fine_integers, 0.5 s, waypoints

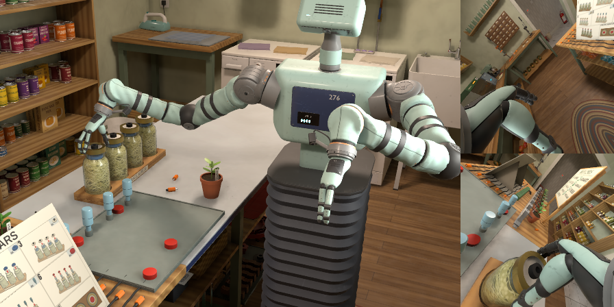R 164 -756 188, -1 -1 -100, 94 -35 -1, 81, tips 12 -11 103, 18 89 104, 3 89 105. L 554 109 322, 0 0 -100, -100 0 0, 81, tips 13 10 103, 18 -89 104, 3 -90 105. Base. Camera 1640 263 901, -87 -31 -39, -34 94 2
16412,-75578,18794,-25811,-17884,179,8060,1245,-1087,10310,1802,8881,10435,322,8937,10521,55416,10909,32202,-22211,22209,19,8060,1269,1031,10332,1783,-8903,10426,347,-8952,10525,0,0,0

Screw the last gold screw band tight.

16390,-75749,18537,-17468,-26130,0,6464,1246,-72,10415,1802,7861,10542,322,7920,10520,55438,10896,32190,-22202,22198,10,8060,1269,1031,10332,1783,-8903,10426,347,-8952,10525,18,-2,1
